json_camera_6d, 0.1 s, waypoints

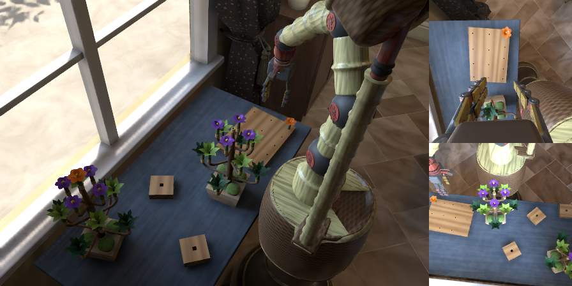R 248 -180 1562, -3 68 74, 87 39 -32, 68. Base. Camera 1390, 3 -66 -75
{"arm": {"position": [0.248, -0.180, 1.562], "rotation": [0.500, -0.626, 0.599, 0.866, 0.387, -0.317], "gripper": 0.068}, "base": [0.000, 0.000, 0.000]}

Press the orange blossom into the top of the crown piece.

{"arm": {"position": [0.286, -0.173, 1.634], "rotation": [0.496, -0.637, 0.589, 0.868, 0.384, -0.315], "gripper": 0.068}, "base": [0.001, 0.000, 0.000]}
